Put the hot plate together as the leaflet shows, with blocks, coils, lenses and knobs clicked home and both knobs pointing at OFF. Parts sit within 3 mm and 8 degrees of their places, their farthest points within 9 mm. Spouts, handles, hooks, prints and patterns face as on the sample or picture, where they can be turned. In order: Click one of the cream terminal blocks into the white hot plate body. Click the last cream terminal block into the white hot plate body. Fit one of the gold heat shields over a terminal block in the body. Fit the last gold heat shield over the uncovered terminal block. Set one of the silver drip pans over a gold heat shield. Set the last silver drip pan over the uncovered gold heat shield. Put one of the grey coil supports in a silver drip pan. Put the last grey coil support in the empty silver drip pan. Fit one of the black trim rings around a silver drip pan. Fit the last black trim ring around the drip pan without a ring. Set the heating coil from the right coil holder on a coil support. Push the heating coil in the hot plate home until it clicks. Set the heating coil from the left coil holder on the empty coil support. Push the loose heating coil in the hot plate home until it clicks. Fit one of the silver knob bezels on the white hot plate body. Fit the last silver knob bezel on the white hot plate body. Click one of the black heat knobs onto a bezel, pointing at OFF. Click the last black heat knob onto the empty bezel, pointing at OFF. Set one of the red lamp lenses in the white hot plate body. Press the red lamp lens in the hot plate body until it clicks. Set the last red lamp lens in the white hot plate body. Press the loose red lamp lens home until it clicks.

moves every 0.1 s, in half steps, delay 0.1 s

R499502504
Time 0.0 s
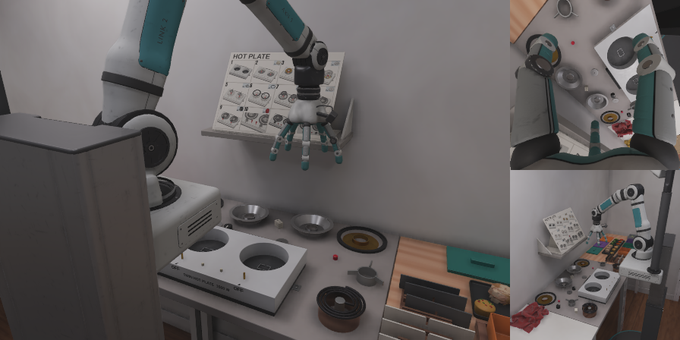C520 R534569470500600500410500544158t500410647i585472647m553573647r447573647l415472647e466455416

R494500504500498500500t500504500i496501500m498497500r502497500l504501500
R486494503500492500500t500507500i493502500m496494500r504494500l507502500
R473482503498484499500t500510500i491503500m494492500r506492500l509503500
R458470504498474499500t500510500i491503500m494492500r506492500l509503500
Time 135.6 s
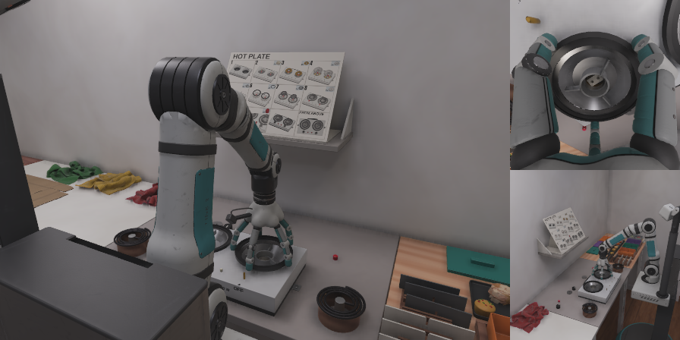C520 R506635457500600500544500590157t500410646i584472646m550569647r450568647l416473647e477518377

R499502504
hold
hold
R500510504497500501500
R500518504
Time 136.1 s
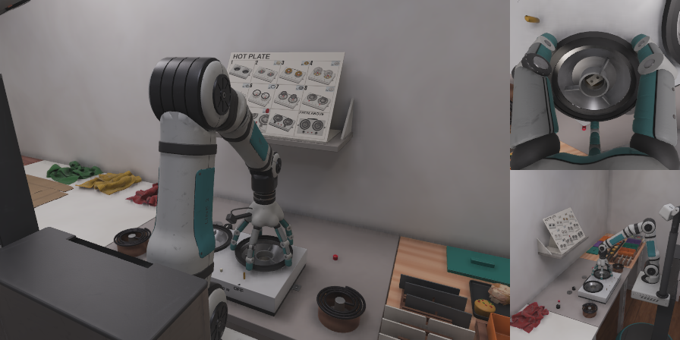C520 R506635458500600500544500590157t500410646i584472646m550569647r450568647l416472647e477518378

R500516506
hold
hold
hold
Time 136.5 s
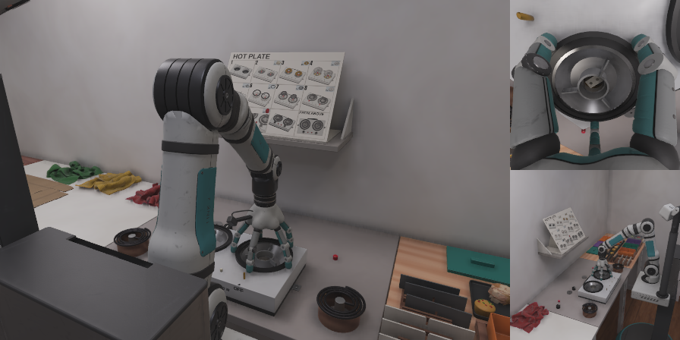C520 R506637458500600500544500590157t500410646i584472646m550569647r450568647l416472647e477518380

R499504502t500508503i491502503m496493502r506491503l506501502
R499506502t500501500i500500501m500500501r500500501l500500501
Rt500499500i501500500m500501500r500501500l499500500
Rr500501500
Rt500499500i501500500m501500500r499500500l499500499
Rm501501500r499501500l499499499
Rt500496498i504499498m504505499r497504500l495498497
R499502504t500497498m505507497r494508497l494498496
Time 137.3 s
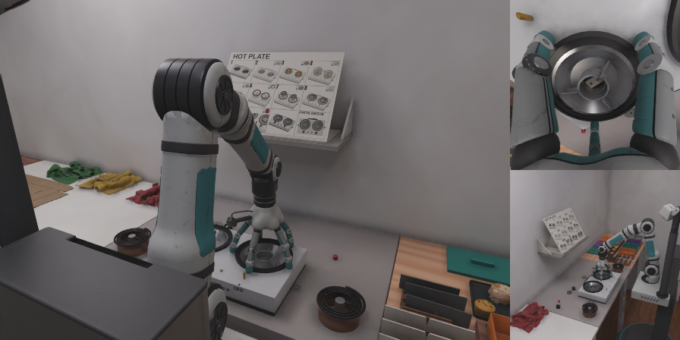C520 R506637458500600500544500590158t500407645i587471646m551570647r449569647l414472646e477518380

R499492504t500499499m505507496r494509496
R501478503i501500499r496507496l498500499
R506464496m501501499r500501499l501501501
R514456486m499499500
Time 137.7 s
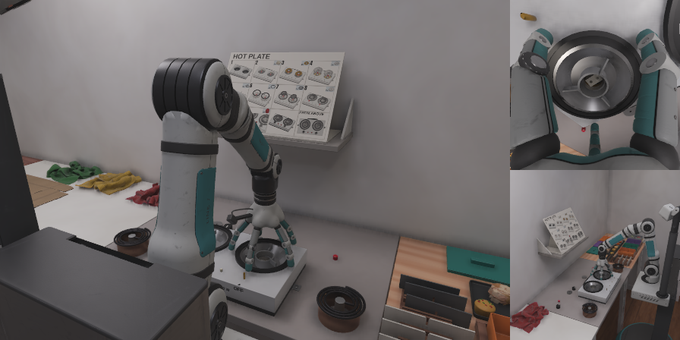C520 R506635458500600500544500590158t500405644i590471644m556577644r443578644l409470643e477518379

R533464469r502498501
R551480455499498502500
R566496437
R580508423500498500500
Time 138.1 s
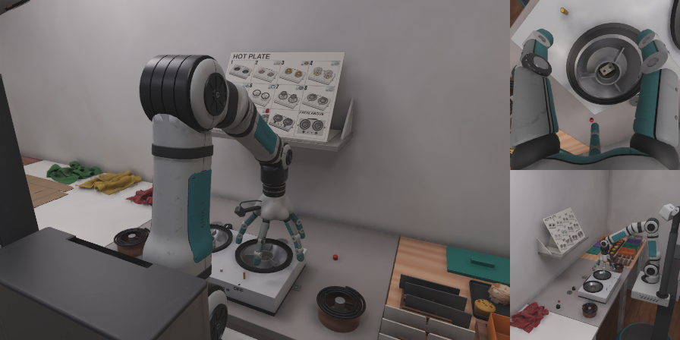C520 R513627451499600500544501590158t500405644i590471644m555576644r444577644l411471644e476517371

R584516418
R584522418
R584526418
R582528422
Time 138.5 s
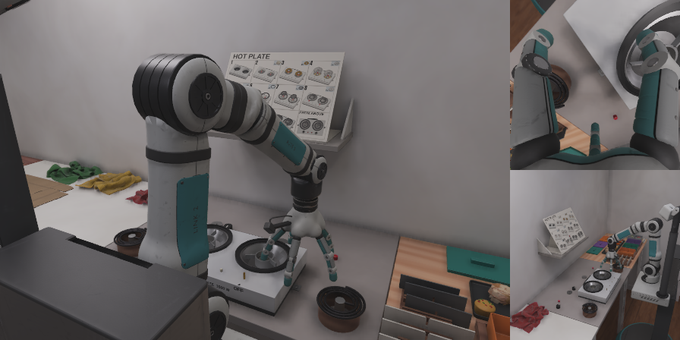C520 R532630433498600501543500590158t500405644i590471644m555576644r445577644l411471644e475516367

R570530432
R554528445
R537520465498502495500
R520512480
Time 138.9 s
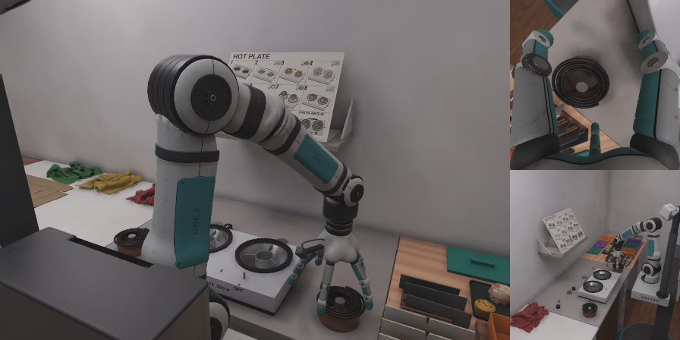C520 R546635419498600501543500590158t500405644i590471644m555576644r445577644l411471644e480517368

R509508493
R503504499
hold
hold
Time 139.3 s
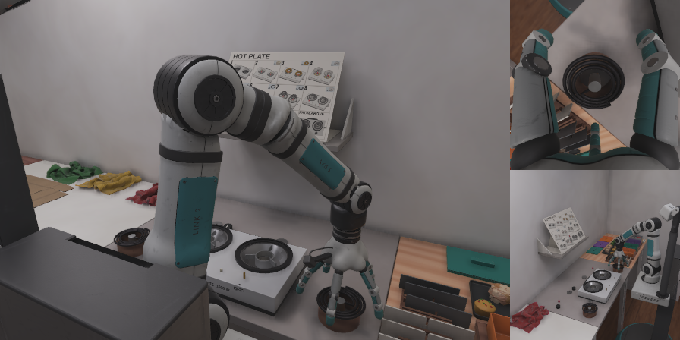C520 R550637414500600500544500590158t500405644i590471644m555576644r445577644l411471644e481517368

hold
R499510504t500503502i498501502m500499501r502497502l502501502
R499520502500502500500t500506503i494502503m497497503r504495503l505502503
R499522502t500509502i491503502m495494502r505492502l509503502
R499516504t500510501i489504501m494491502r506491501l511503501
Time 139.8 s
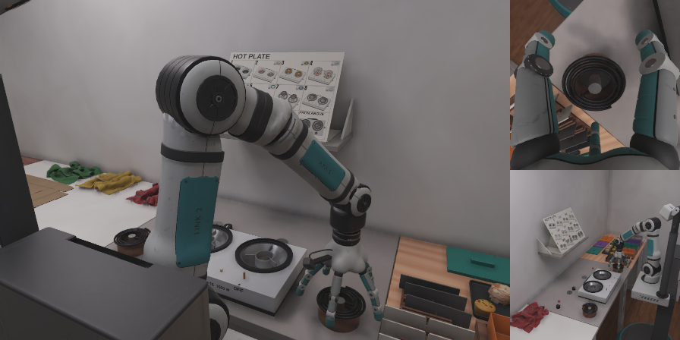C520 R550639414500600500544500590158t500407645i589471645m555576644r446575645l411471645e482517369

R499510504i495502500m494491501r503495500l510503500
Ri496501500m497496500r503496500l504501500
Ri497501500m498497500r502497500l502501500
Rt500501500
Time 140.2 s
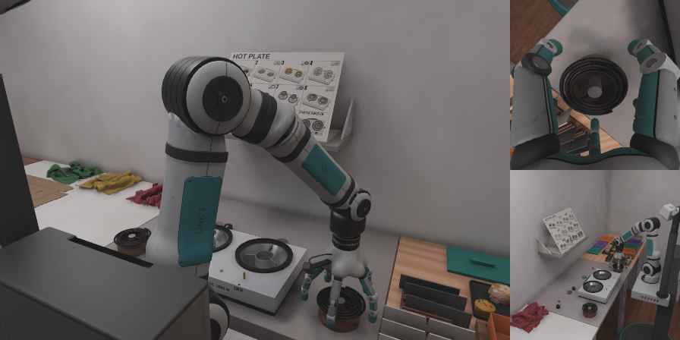C520 R550642414500600500544500590147t500418647i578475647m547565647r452566647l424475647e483517370

Rt500503500i497501500m499498500r501498500l502501500
Rt500504500i495501500m497497500r503496500l504501500
Rt500504500i495501500m497497500l504501500
Rt500504500i495501500m497497500r503496500l504501500
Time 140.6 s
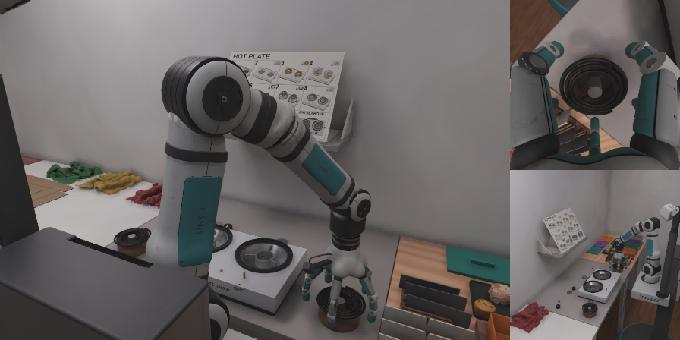C520 R550642414500600500544500590140t500421647i574476647m546563647r454563647l426476647e483517370

Rt500503500i495502500m498496500r503496500l504502500
Rt500503500i495502500m498496500r503496500l504502500
Rt500503500i495502500m498496500r503496500l504502500
Rt500503500i495502500m497496500r503496500l505501500
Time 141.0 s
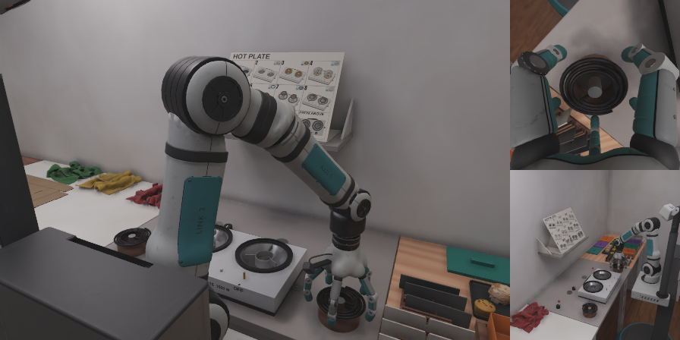C520 R550642414500600500544500590130t500426647i568478647m543559647r458558647l431478647e483517370

Rt500504500i495502500m497496500r503496500l505501500
Rt500504500i495502500m497496500r503496500l505501500
Rt500504500i495502500m497496500r503496500l505502500
Rt500504500i499500500m497496500r501500500l505502500
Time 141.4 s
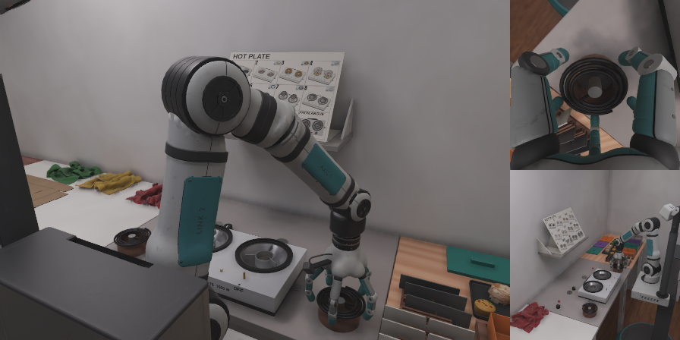C520 R550642414500600500544500590120t500430647i562480647m540554647r461553646l436479647e483517370

Rt500504500m499500500l500501500
Rt500501500i498501500m499499500r501498500l502501500
Rt500506500i489504500m494492500r507491500l510503500
Rt500511500i482506499m489485499r511484499l518505499
R499500502t500515499i478507498m486481498r514481498l522507498
R499490502l521507498
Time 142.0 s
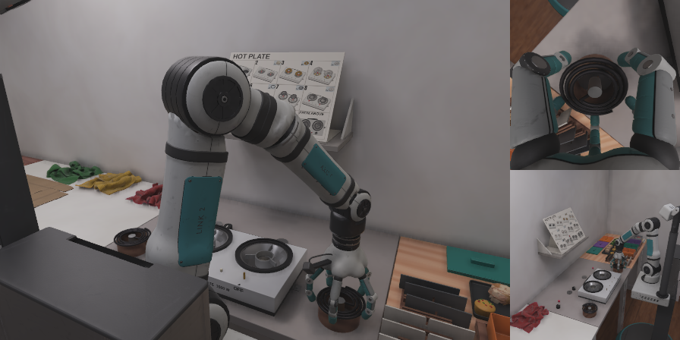C520 R550642414500600500544500590114t500434647i561480646m538552647r462552646l439480647e483517370

R499478502m487483498r513483498
R499456504t500513500
R499434504r514483498
R489430513
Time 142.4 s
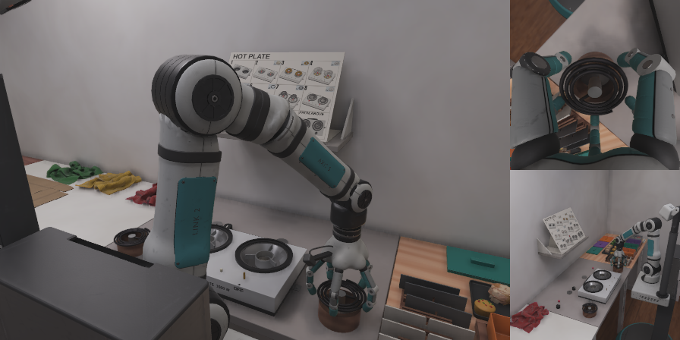C520 R550634414500600500544500590114t500434647i561480646m538551646r462552646l439480647e480517368

R476440523
R458452544
R440460563
R424468578
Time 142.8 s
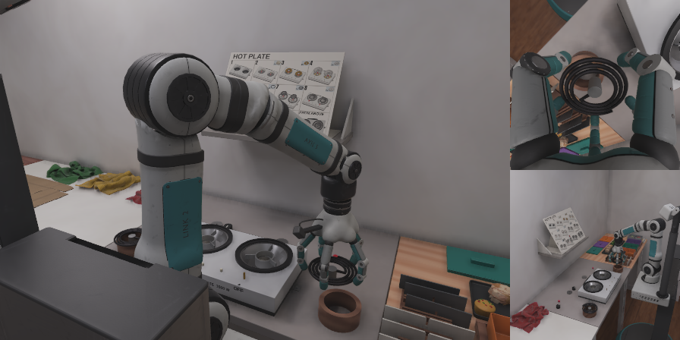C520 R543622421500600500544500590114t500434647i561480646m538551646r462552646l439480647e473516363

R415476586
R411484591
R410492593
R412500589
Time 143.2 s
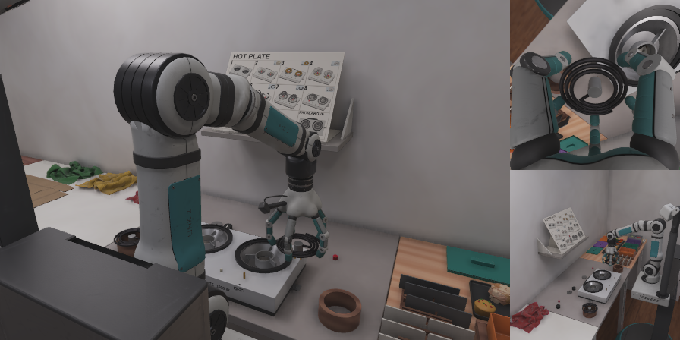C520 R525617439501600499545500590114t500434647i561480646m538551646r462552646l439480647e471516362

R418508583
R433520567
R451534550m486484498l521506498
R471548532
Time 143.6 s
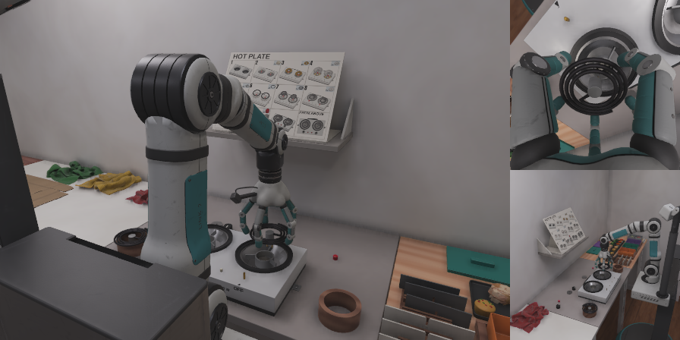C520 R508619455500600499544500590114t500434647i561480646m538551646r462552646l439480647e474516368

R488560515
R496554505
R499538504
R499520502
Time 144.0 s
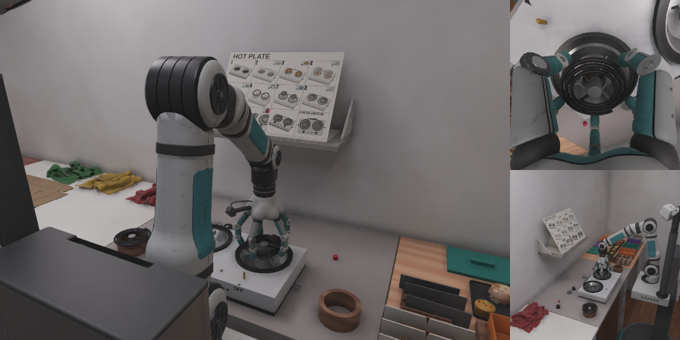C520 R506631458500600500545500590114t500434647i561480646m538552646r462551646l439480647e476517376

R499506502
hold
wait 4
R499506502
R499510502
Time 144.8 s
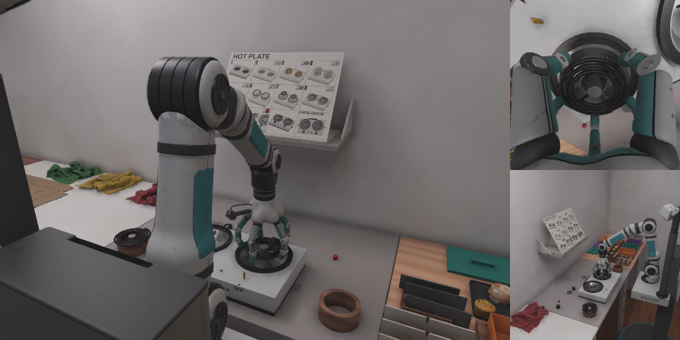C520 R506632458500600500544500590114t500434647i561480646m538552646r462551646l439480647e476517377

R499512502
R499510504
R499508504
R499508502
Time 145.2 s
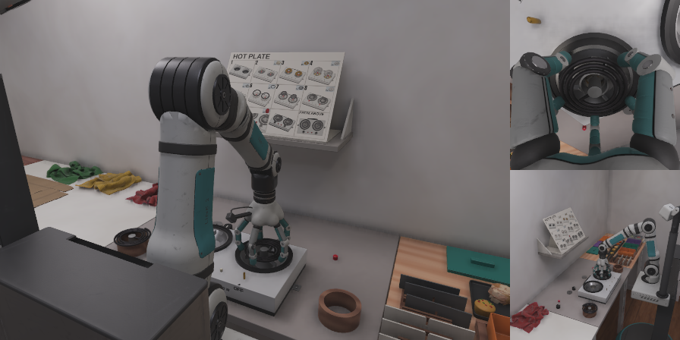C520 R506634458500600500544500590114t500434647i561480646m538552646r462551646l439480647e477518378

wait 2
Rr515484498
hold
R499502504t500510500i484505499m489488499r511488499l516505499
Rt500503500i495502500m496496500r504496500l505502500
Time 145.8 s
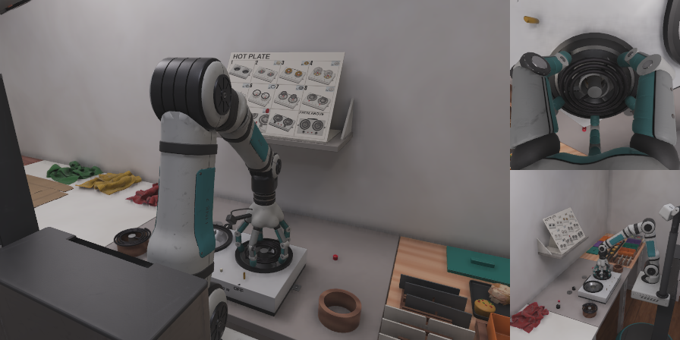C520 R506635458500600500544500590114t500434647i561480646m538552646r462552646l439480647e477518378

R499500502t500499500i501500500m500501500r499500500l499500500
R499496502
Rt500499500m500501500r500501500
R499494504t500499500i501500500r500501500l499500500
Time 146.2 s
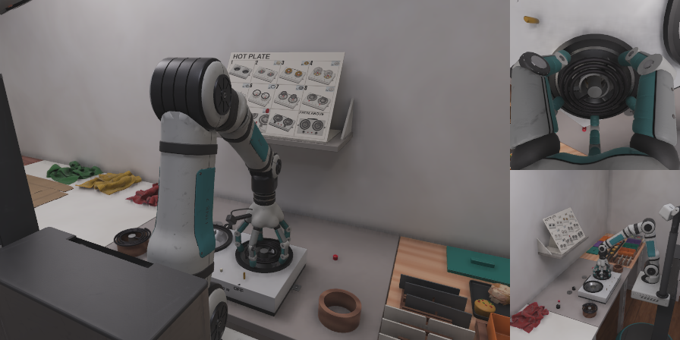C520 R506635458500600500544500590117t500432647i562480646m539553646r461553646l438480647e477518378

R499492504t500498500i502499500m501501500r499501500l499499500
R499490502l499499500
R499490502t500501500
R499494502r500501500l499500500
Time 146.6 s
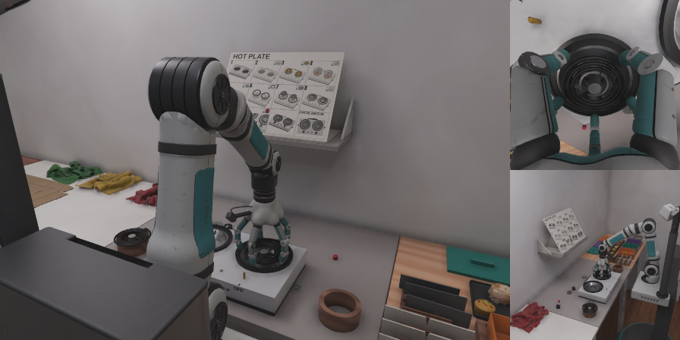C520 R506633458500600500544500590120t500430647i564479646m539554646r460554646l437479647e476517377

hold
Rt500501500
hold
Rt500503500i498501500m499498500r502498500l502501500
Rt500506500i495502500m497496500r503496500l505502500
Rt500505500r503496500
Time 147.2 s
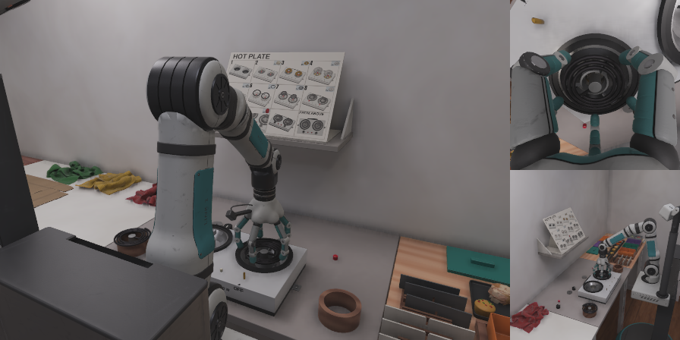C520 R506632457500600500544500590117t500434647i563480646m539553646r461553646l437480647e476517376

Ri495501500m497496500r503496500l505502500
Rt500502500i495501500m497496500r503496500l505501500
Ri495501500m497496500r503496500l505501500
Rt500502500
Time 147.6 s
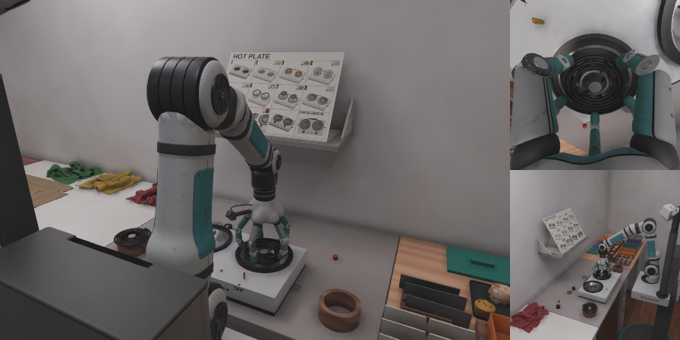C520 R506632457500600500544500590106t500438647i557481646m536548646r465549646l443481647e476517377

Rt500504500i498501500
Rt500502500i497501500m498497500r502497500l503501500
Rt500508500i488504499m492490499r507490499l512504499
R499502504t500501500i499500500m499499500r501499500l501500500
